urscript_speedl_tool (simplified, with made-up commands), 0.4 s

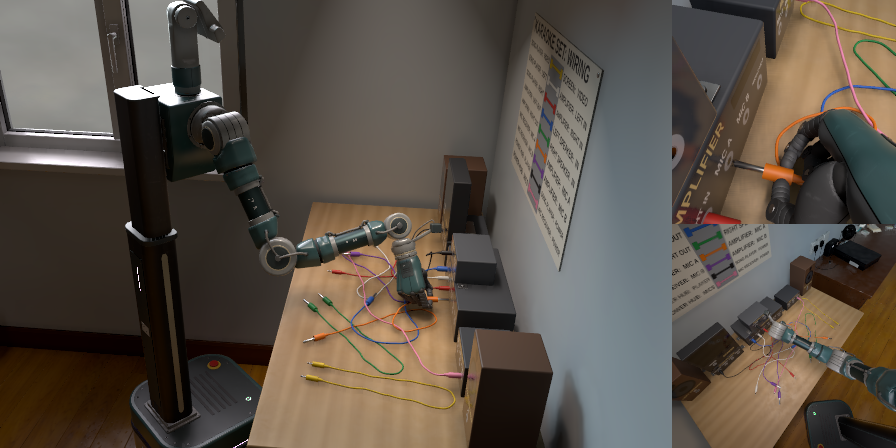R 274 963 1410, 52 85 13, -17 24 -95, 3, tips 18 33 107, 19 57 108, 7 45 62, -11 43 55, -22 42 51. Base. Camera 1767, 1 46 89, 100 -2 0

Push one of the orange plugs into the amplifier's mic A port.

speedl(in_tool([0.004, -0.002, 0.000, -0.01, 0.00, 0.01]), a=5)
rq_move(255)
set_thumb([0.000, 0.000, 0.000])
set_index([0.000, 0.000, 0.000])
set_middle([0.000, 0.000, 0.000])
set_ring([0.000, 0.000, 0.000])
set_little([0.000, 0.000, 0.000])
set_base([0.000, 0.000, 0.000])
